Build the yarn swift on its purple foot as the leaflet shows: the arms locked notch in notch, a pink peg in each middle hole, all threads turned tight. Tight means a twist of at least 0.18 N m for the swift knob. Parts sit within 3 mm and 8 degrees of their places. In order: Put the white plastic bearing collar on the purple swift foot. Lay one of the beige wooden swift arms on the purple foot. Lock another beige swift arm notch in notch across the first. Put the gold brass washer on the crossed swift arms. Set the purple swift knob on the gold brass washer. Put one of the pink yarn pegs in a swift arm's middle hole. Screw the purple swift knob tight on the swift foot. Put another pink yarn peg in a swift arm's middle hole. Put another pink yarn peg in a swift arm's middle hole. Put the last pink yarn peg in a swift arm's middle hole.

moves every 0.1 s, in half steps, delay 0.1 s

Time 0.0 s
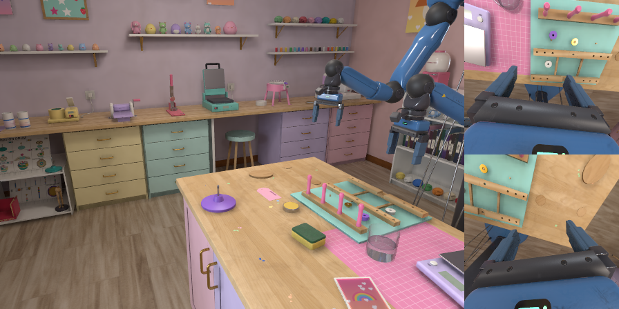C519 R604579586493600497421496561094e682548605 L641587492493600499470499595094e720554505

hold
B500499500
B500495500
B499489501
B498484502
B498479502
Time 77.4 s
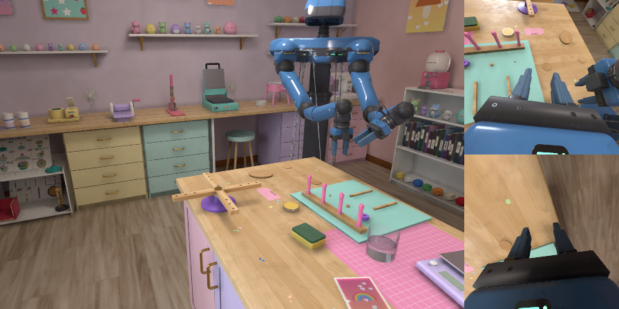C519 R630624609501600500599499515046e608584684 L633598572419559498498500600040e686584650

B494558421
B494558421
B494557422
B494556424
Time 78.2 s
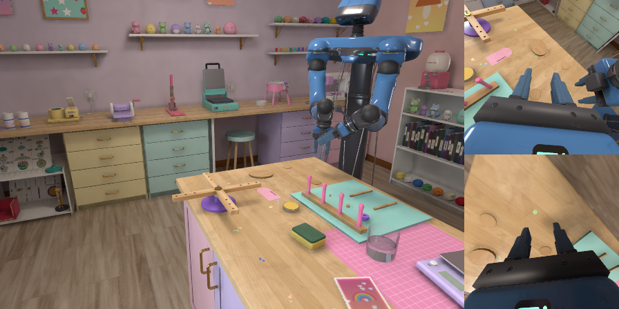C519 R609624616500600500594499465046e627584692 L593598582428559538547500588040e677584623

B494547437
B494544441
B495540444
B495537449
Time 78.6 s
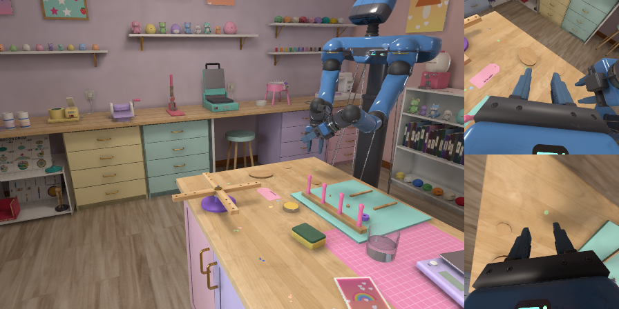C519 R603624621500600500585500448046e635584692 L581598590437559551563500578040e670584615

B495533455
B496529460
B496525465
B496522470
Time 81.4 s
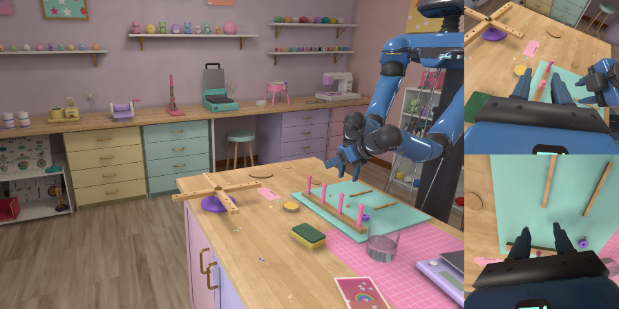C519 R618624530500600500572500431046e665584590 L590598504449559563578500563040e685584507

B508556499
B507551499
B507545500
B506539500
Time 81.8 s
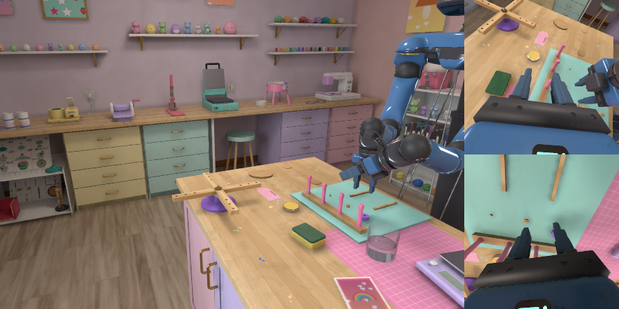C519 R623624506500600500572500431046e669584567 L595598481449559563578500563040e690584485

B505534500
B504528500
B503520500
B502513500
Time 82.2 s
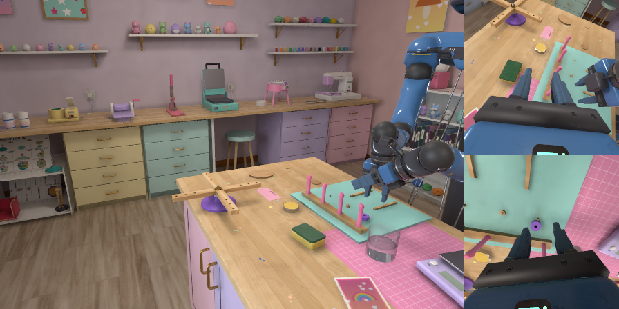C519 R626624492500600500572500431046e672583554 L598598467449559563578500563040e693584472

B501507500
hold
hold
hold
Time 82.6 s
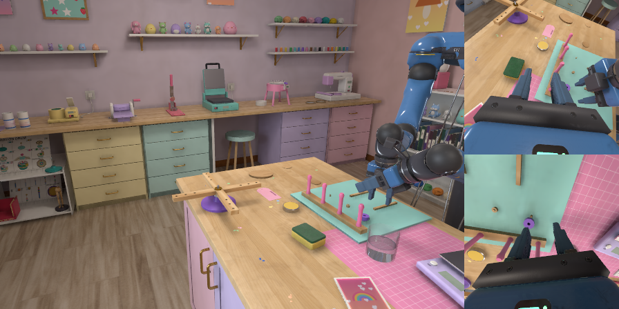C519 R627624489500600500572500431046e673583553 L599598464449559563578500563040e693584470

hold
hold
R498502501500494500500
R493506504500486500500
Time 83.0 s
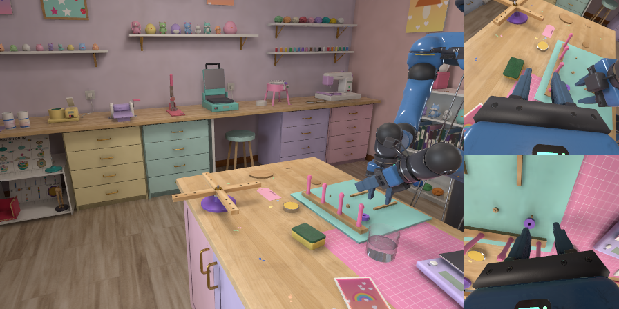C519 R627624490500600500573499431046e673584553 L599598465449559563578500563040e693584470

R489508506500480500500
R487510506500474500500
R485514507500468500500
R484516508500464500500
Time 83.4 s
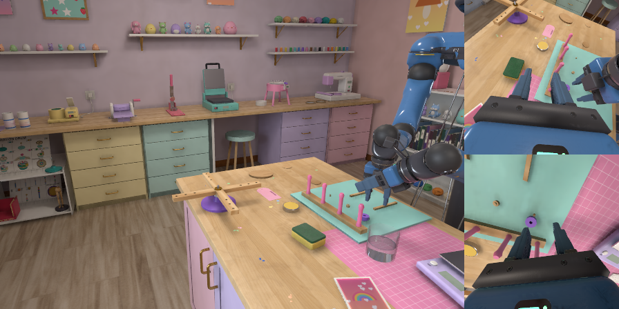C519 R624626491501600500584499445046e671583554 L599598465449559563578500563040e693584470

R484514508501464502500
R484514509501466502500
R484514509500468500500
R485512507500470500500
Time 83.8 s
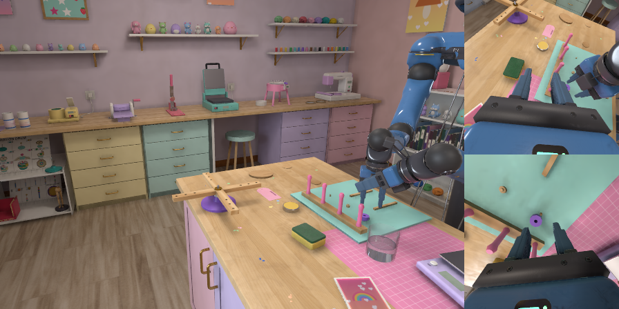C519 R620630493500600500595500470046e670583555 L599598465449559563578500563040e693584470

R489510504500476500500
R492506503500484500500
R497502503
hold
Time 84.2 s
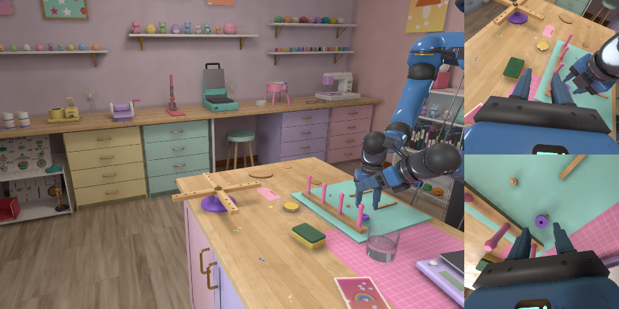C519 R618632494500600500599500486046e669582555 L599598465449559563578500563040e693584470

hold
hold
R501510502
R503522501
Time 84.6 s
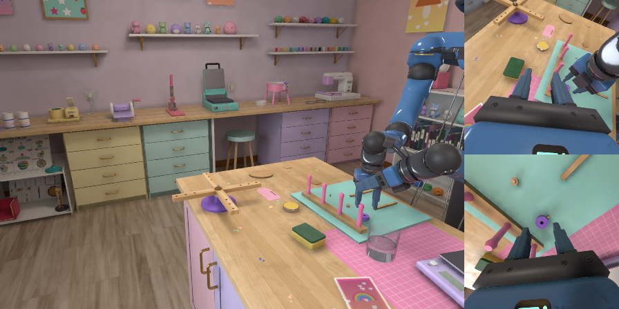C519 R618633494500600500599500485046e669583555 L599598465449559563578500563040e693584470

R503532501
R501538502
R501538502
R501530502
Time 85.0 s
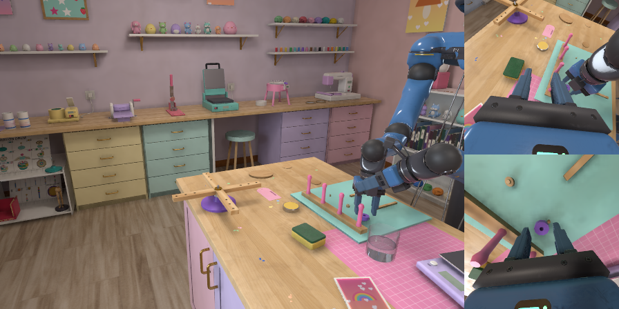C519 R618641494500600500599500485046e669584556 L599598465449559563578500563040e693584470

R501518502
R500510500
R500504500
hold
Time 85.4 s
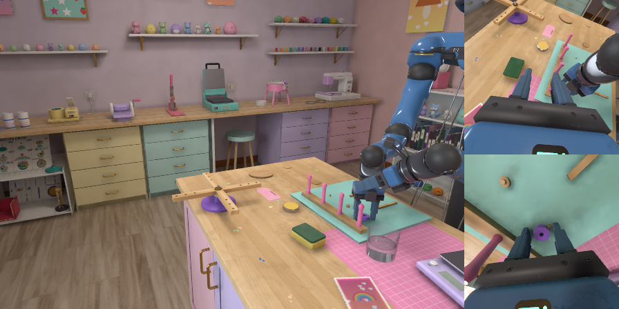C519 R618644495500600500599500485046e669584556 L599598465449559563578500563040e693584470

R500500500500498500460
R500500500500498500460
R502498499500500500460
hold
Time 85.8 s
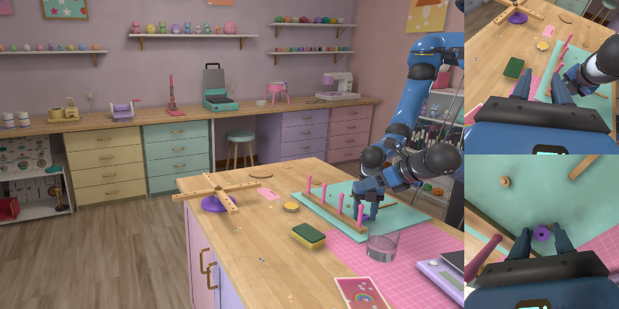C519 R618644494500600500599500486040e669584556 L599598465449559563578500563040e693584470

R500500500498500501460
hold
hold
hold
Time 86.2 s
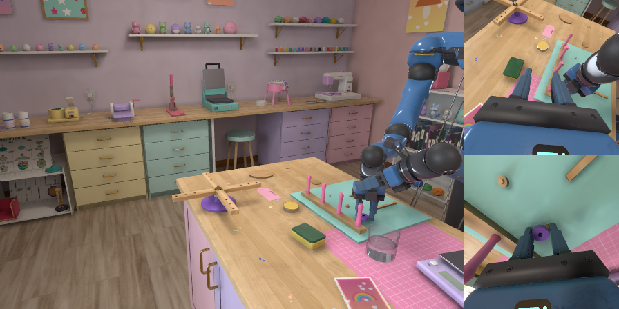C519 R619644494500600500599500486035e670585556 L599598465449559563578500563040e693584470

hold
hold
hold
hold
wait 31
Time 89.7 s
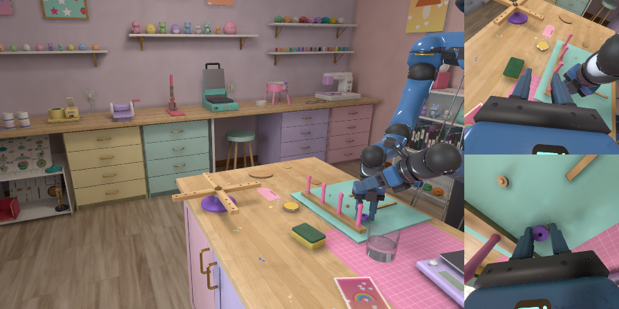C519 R619644494500600500599500486035e670585556 L599598465449559563578500563040e693584470

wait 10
R498500501501500502511
hold
hold
hold
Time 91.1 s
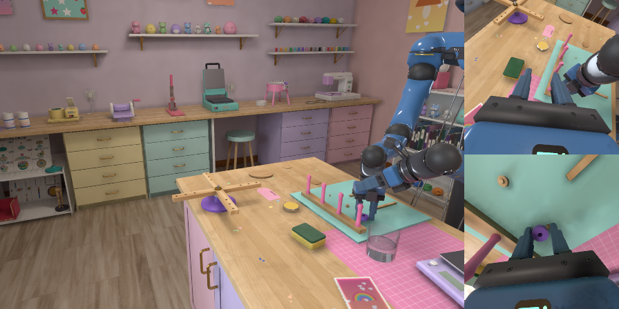C519 R618644494499600500599501486046e670585556 L599598465449559563578500563040e693584470

hold
hold
R503496501
R503490501
R500482500
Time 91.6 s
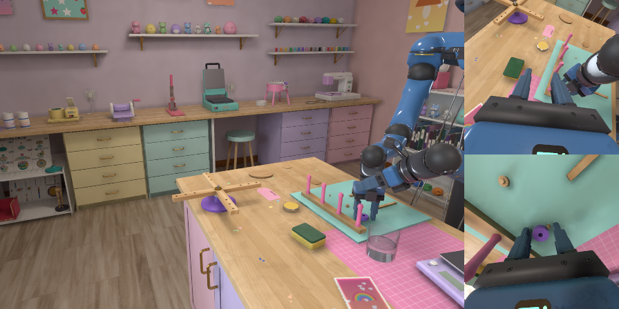C519 R618643495499600500599501486046e670585556 L599598465449559563578500563040e693584470

R500472500
R500464500
R500462500
R500466500
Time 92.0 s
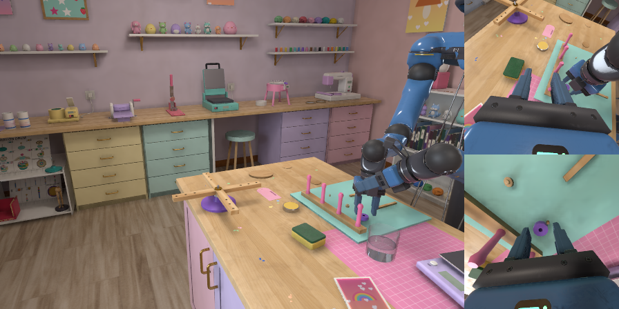C519 R618637494499600500599501486046e670584556 L599598465449559563578500563040e693584470

R500474500
R501482502
hold
hold
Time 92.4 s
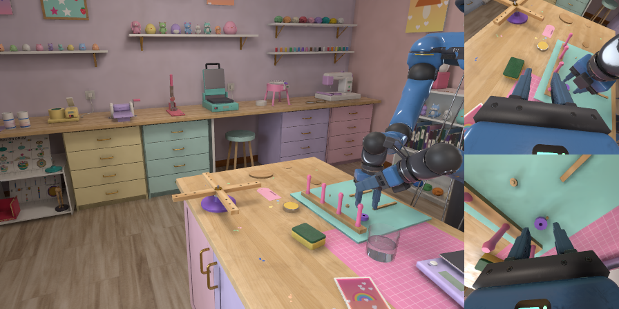C519 R618632495499600500599501486046e669584556 L599598465449559563578500563040e693584470

hold
hold
R499510498
R499520498
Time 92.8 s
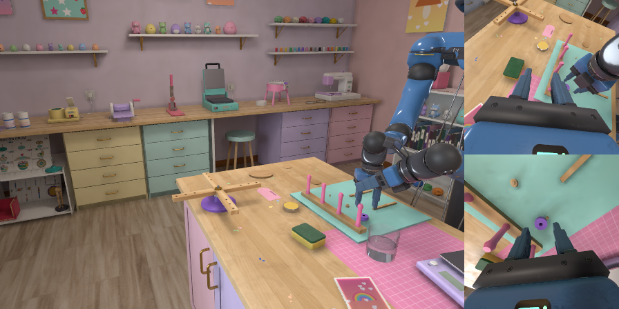C519 R618633494499600500599501486046e669584556 L599598465449559563578500563040e693584470

R498530501
R498540501499500498500
R498538501
R500530500
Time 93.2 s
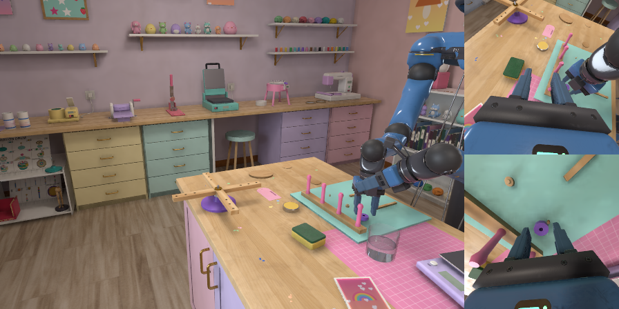C519 R618641494500600500599500486046e669584556 L599598465449559563578500563040e693584470

R500520500
R500510500
R500502500
hold
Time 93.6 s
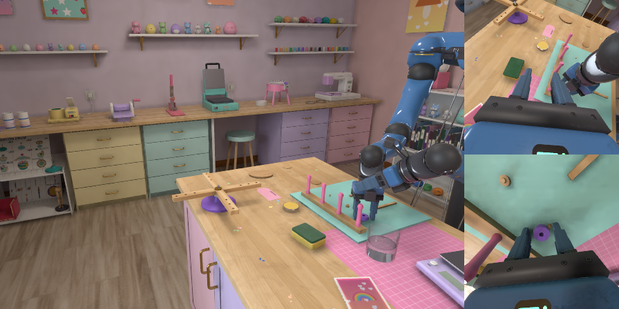C519 R618644494500600500599500486046e669584556 L599598465449559563578500563040e693584470

R500500500500500500460
R500500500500500500460
R500500500500500500460
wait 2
R500498500501500502464
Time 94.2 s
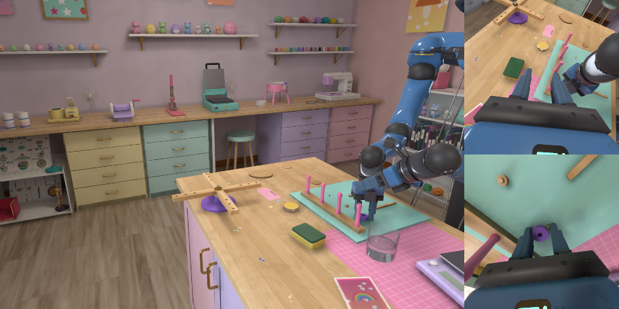C519 R618644494500600500599500486035e669584556 L599598465449559563578500563040e693584470

hold
hold
hold
hold
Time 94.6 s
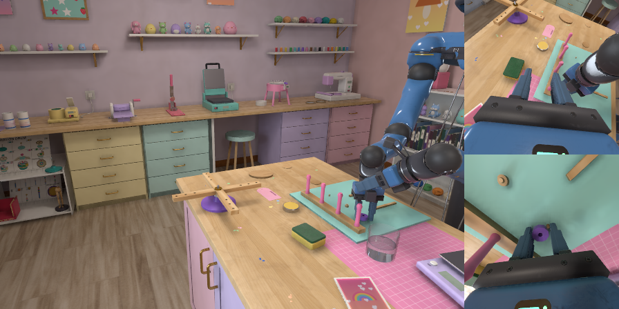C519 R618644494500600500599500486034e669584556 L599598465449559563578500563040e693584470

hold
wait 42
R501498502500502500511
hold
hold
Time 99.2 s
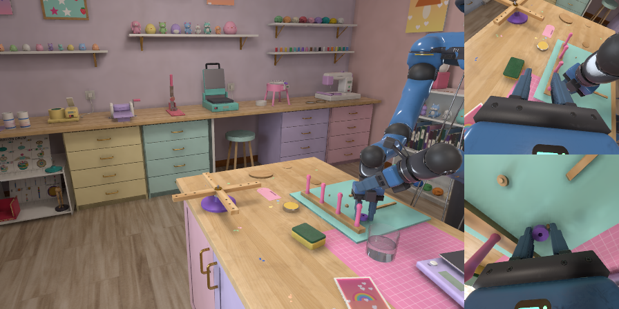C519 R618644494500600500599500486034e669584556 L599598465449559563578500563040e693584470

hold
hold
R500500500
R500498500
R500490500
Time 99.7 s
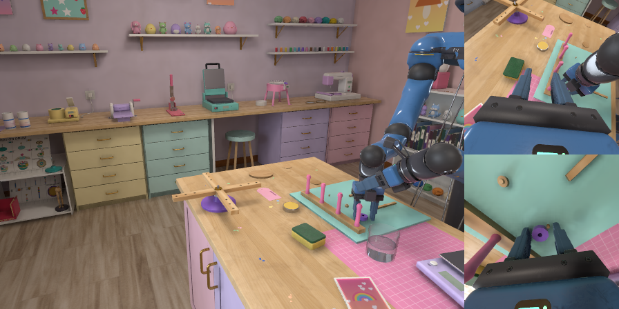C519 R618644494500600500599500485045e669584556 L599598465449559563578500563040e693584470

R500482500
R500472500
R502466499
R503462501
